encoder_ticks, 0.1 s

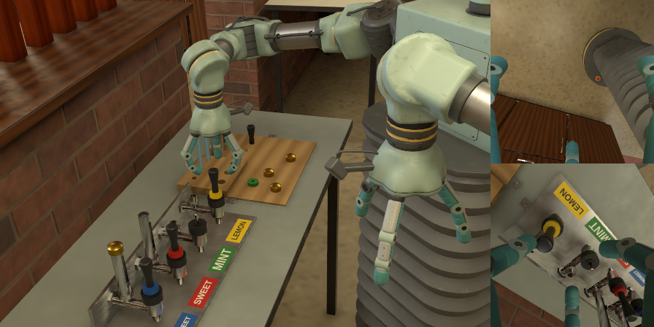R joints 62 65 -59 119 -141 124 130, 409 -347 198, 0 0 -100, 55 84 0, 72, tips 0 -51 147, 35 20 142, -35 20 142. L joints 102 48 -79 121 -119 129 -61, 399 214 354, 0 0 -100, 0 -100 0, 142, tips 0 82 147, 71 -41 147, -71 -41 147. Torso joints 460. Base. Camera 862 665 849, -40 -76 -51, -87 50 -6
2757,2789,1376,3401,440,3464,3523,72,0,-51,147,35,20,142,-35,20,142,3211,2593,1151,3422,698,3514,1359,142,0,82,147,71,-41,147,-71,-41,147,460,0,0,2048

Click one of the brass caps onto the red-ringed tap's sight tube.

2742,2840,1372,3448,475,3421,3414,52,0,-40,143,25,14,132,-25,14,132,3211,2593,1150,3422,698,3515,1359,142,0,82,147,71,-41,147,-71,-41,147,460,0,0,2048
